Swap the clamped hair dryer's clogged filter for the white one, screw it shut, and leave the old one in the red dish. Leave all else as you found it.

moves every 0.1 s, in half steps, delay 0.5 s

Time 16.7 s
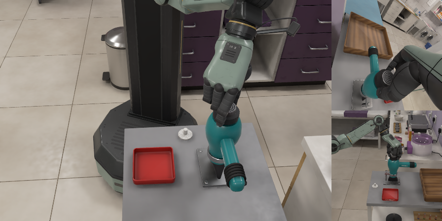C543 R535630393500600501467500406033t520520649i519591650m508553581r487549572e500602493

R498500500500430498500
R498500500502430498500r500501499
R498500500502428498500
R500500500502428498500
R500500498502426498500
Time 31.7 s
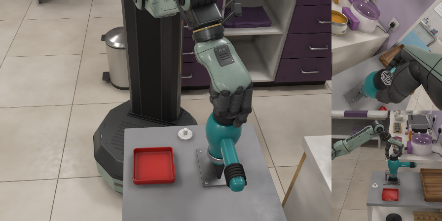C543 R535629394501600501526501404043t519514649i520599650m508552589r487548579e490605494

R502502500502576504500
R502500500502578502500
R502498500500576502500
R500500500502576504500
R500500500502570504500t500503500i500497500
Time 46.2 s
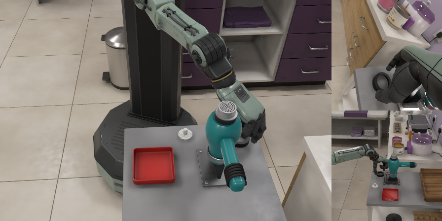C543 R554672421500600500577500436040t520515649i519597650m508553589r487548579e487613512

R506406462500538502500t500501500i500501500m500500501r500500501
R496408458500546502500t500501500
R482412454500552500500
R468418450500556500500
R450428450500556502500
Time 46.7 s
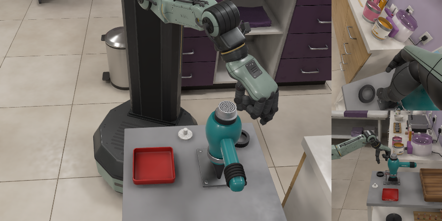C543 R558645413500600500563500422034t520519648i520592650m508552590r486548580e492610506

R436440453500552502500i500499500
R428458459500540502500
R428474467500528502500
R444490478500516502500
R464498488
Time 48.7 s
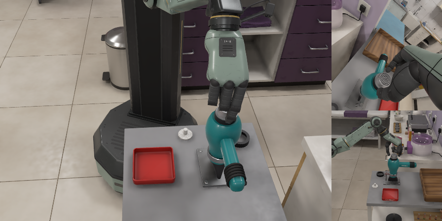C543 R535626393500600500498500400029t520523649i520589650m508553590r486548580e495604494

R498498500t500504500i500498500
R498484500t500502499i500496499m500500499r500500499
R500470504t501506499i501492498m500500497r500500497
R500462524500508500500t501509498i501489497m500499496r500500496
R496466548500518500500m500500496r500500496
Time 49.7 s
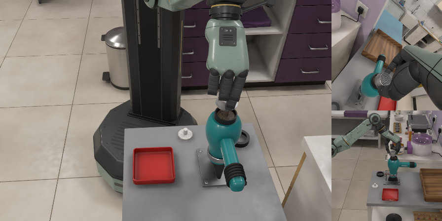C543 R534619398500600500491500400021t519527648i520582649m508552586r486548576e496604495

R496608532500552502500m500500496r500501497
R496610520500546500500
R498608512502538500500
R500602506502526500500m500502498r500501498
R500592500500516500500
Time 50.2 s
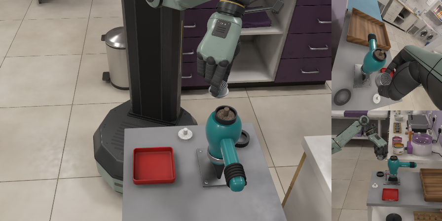C543 R533639419500600500440500420021t519527648i520582650m508552579r486549571e497610509

R498566500500510500500
R500540502
R500516500
hold
R500498500
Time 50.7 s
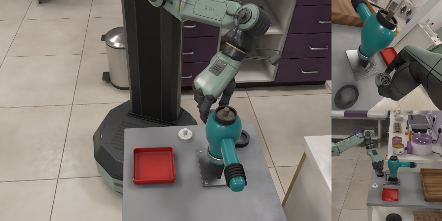C543 R532665421500600500421500439022t519527648i520582650m508554575r486551568e499610509

hold
R500502500
R500512500
R500522500
R500526500
R500524500
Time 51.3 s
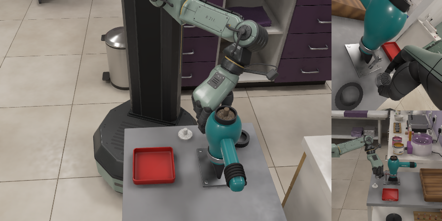C543 R532670422500600500420500440022t519527648i520582650m508554575r486551567e499609509

R500518500
R500512500t501508499i501493499
R500506500t500503500i500498500
R500502500t500499500i500500499
R498502500i500500499
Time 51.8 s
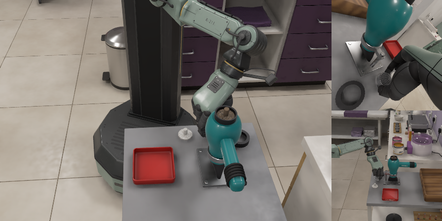C543 R532675422500600500420500440022t519527648i520582650m508554575r486551567e499609509

Rt500499500i500501500
Rt500499500
Rt500497500i500503500
Rt500495500i500505500m500499504r500499503
Rt501497500i500506500m500499507r500498507
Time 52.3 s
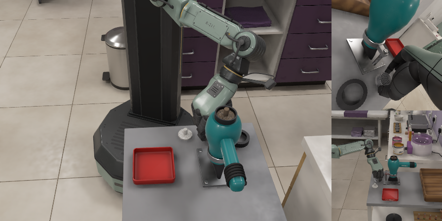C543 R533678421500600500420500440024t519526649i520583649m508554575r486551567e499609508

Rm500500507r500497508
R500496500m500500507r500499507
R500480500m500499506r500500505
R500460500t500503500i500499500m500499506r500500504
R494444496t500506500i500496500
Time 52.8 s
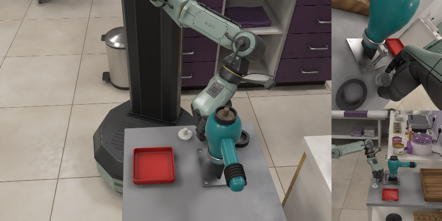C543 R532678422500600500420500440030t519522649i520588650m508554578r486550569e499609509

R486434488t499509500i500492500
R476420478500498500500t499510500i500490500
R468408468500496500500t500509500i501489500
R468404462500490500500t500502500i500498500r500500499
R472406458500482502500i500501500r500501500
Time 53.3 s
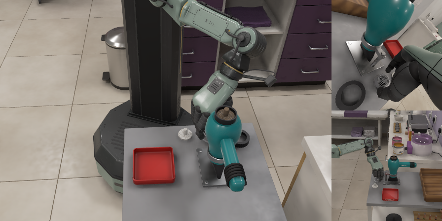C543 R532670421500600500420500440028t520524649i520589650m508552589r486548580e499610509

R478406454500470502500t500501500i500499500r500501500
R486406452502462500500t500501500i500499500r500500501
R500408446500452500500t501505499i501495499m500500498r500500498
R518414444498444500500t500502500i500499500m499500500r500499500
R540434448500448500500t500501500
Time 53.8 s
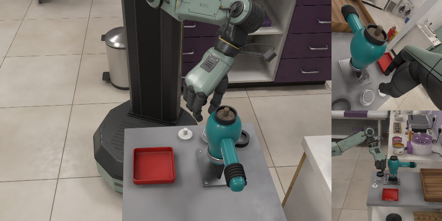C543 R525648414500600500424500435013t519534649i520579650m508553589r486548579e497609505

R554454456500458500500t500503499i500497499m500500499r500500499
R550478470498474500500t500501500i500499500m500500501r500500501
R536496486498490500500t500501500i500499500m500500501r500501500
R518502496t500504499i500497499m500500498r500500498
R504500500500500498500t500499501i500501501m500500501r500500501
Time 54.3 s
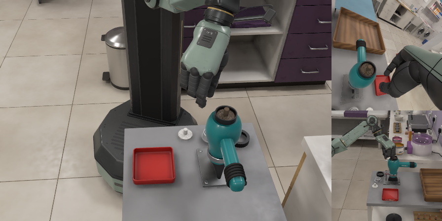C543 R527622398500600500462500407010t520536648i521577650m507553589r487548579e497603495

Rt500499500i500501500m500500501r500500501
Rt500502500i500498500m500500499r500500499
R500504500t500499500i499500500m500500501r500500501
R500516500i500500501m500500501r500500501
R500528502m500500501r500500501
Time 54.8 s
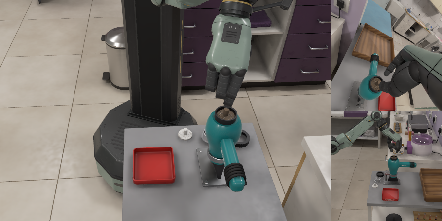C543 R535619394499600500473500404005t520540648i521574649m508553588r486549578e500600491

R500532500
R500528500
R500522500
R500514500t500501501i500497500
R500508500t500504500i500494500
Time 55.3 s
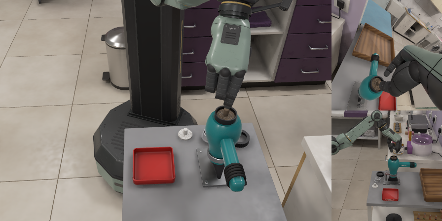C543 R535621394500600500473500404007t520538648i521576650m508552590r486548580e499601492

R500506500t500505500i500494500
Rt500506500i501493500
Rt500505500i501493500
Rt500502499i501496499
Rt500505498i501493497m500500497r500500497
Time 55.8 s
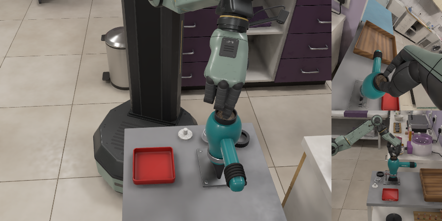C543 R535627394500600500473500404007t520538649i521574651m508552590r486548580e499602493

R500498502t501507498m500500496r500500496
R500480500t501509498i501492498m500500496
R496462500m500500496r500500497
R478456496m500500496r500500497
R456466492
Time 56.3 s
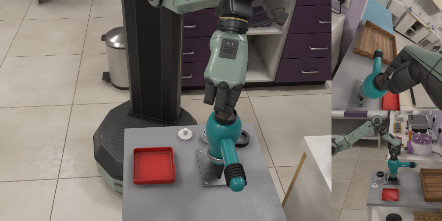C543 R535628394500600500473500404000t519541649i522568651m508552589r486548580e499602493

R430494491500498500500t501507498m500500496r500501497
R410526493
R410556497500498500500m500501497r500501497
R420574499500498500500
R432588503500498500500i501492497r500501498
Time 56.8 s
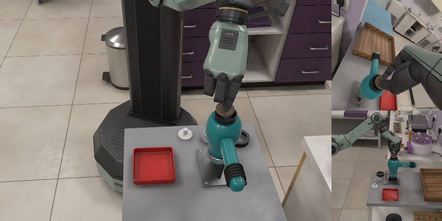C543 R532620393500600500473500404000t519542649i522568651m508553582r487549574e498601491

R440594504500498500500
R444598504498498500500
R450598504498498500500
R456596506
R462588506
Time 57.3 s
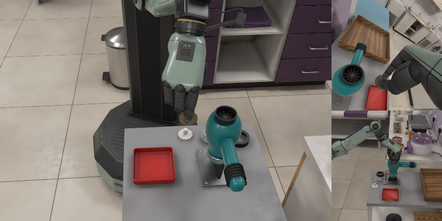C543 R509633392500600500475500403000t519542649i522568651m508554578r486550570e485608499

R476566506498498500500
R486542504
R494518502
hold
hold
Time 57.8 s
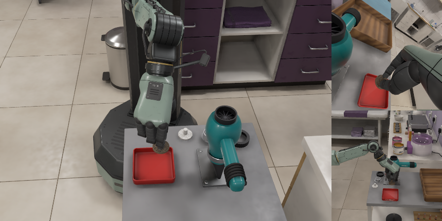C543 R495659393500600501477501403000t519542649i522568651m508554578r486551569e478613507

hold
R500514500
R500528500
R500532500
R502528498
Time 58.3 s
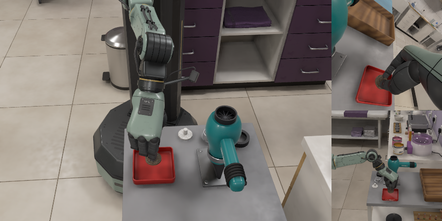C543 R492667394500600500478500402000t519542649i522568651m508554578r486551569e477614509

R500522500
R500514500t502506498i501494498
R500508500t500502500i500498500
R500504500t500499500i500501500
hold
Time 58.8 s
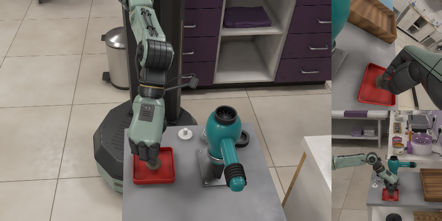C543 R493673394500600500478500402000t519542649i522568651m508554578r486551569e477613508

Rt500499500
Rt500499500i500501500
Rt500497500i499503500
Rt500494499i499508499m500500502r500499503
Rt500493499i499509499m500499506r500499506
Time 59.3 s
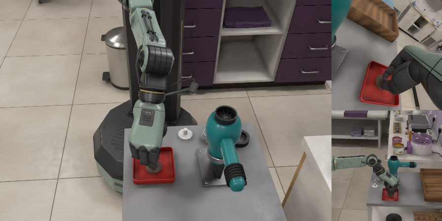C543 R493676394500600500478500402002t519540649i522569651m508554578r486551569e477613508

Rt500496500i499506500m500500505r500498507
R500498500t500499500m500502504r500499506
R500480500m500500503r500499504
R502464504i500501500m500500503r500500503
R510460516
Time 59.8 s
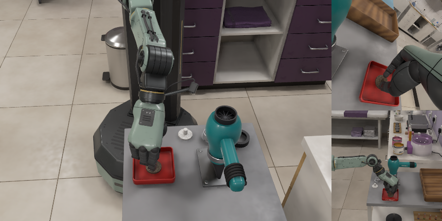C543 R493676394500600500478500402012t519534648i521577650m508553582r487549574e477613509

R522464532m500500502
R538472552m500500502
R551482568
R557492578502500502500m500499502
R559496580
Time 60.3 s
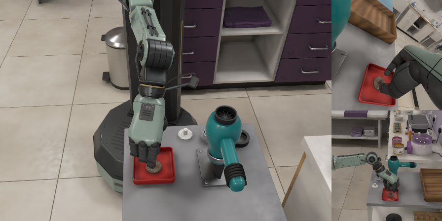C543 R494670395500600499478500402014t519534648i520579650m508553586r487548579e477614510

R555502574
R547506564
R532506546
R520504528
R508504512
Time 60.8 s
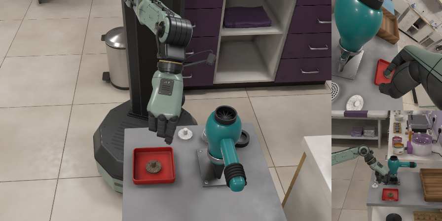C543 R507665413499600499478499403014t519534648i520580650m508552589r487548580e478618524

hold
hold
R500518500
R500536502
R500542502
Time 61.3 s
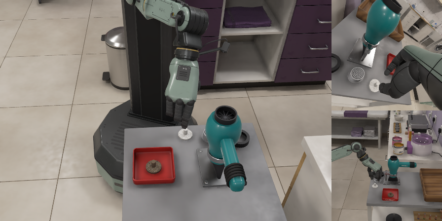C543 R515666424499600500478500403014t519534648i520580650m508552590r487548580e477619530

R500538500
R500530500
R500520500i500497500
R500510500t500504501i500493500
R500504500
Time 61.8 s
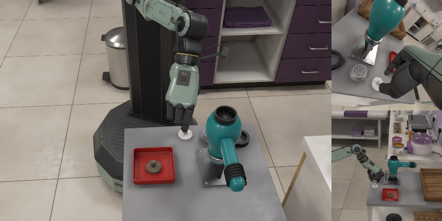C543 R515673424500600500478500402014t519534648i520580650m508552590r487548580e477619531

Rt500505500i501493500
Rt500506500i501493500
Rt500506500i501493500
Rt500505500i501493500
R500498500t501503499i501496499
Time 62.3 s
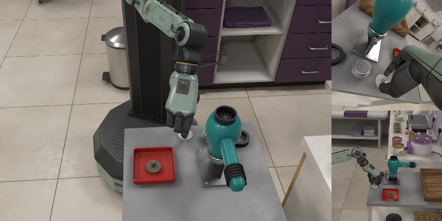C543 R515677424500600500478500402007t519537649i521573651m508552590r487548580e477619531

R500492500t501506498i501493497m500500497r500500497
R500482500i501493497m500499496r500500496
R502462498i500497498
R504440494500502500500t501509497i500498498m500500496r500500497
R506420486m500500496r500500497
